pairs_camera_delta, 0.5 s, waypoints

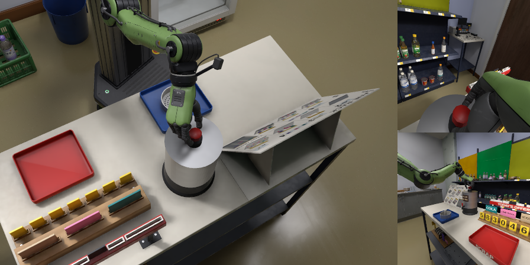R -11 1 1073, 26 59 77, -39 79 -47, 24, tips 15 20 124, 15 74 126, 7 44 74, -10 40 66. Base. Camera 2058, 9 -47 -88

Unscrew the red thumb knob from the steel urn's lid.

position x=-1 y=+0 z=+1 rotation rx=-5.4 ry=+11.8 rz=+0.0 grip=+1 thumb thumb_x=+0 thumb_y=+0 thumb_z=+0 index index_x=+0 index_y=+0 index_z=+0 middle middle_x=+0 middle_y=+0 middle_z=+0 ring ring_x=+0 ring_y=+0 ring_z=+0 | base forward=+0 left=+0 turn_left=+0.0
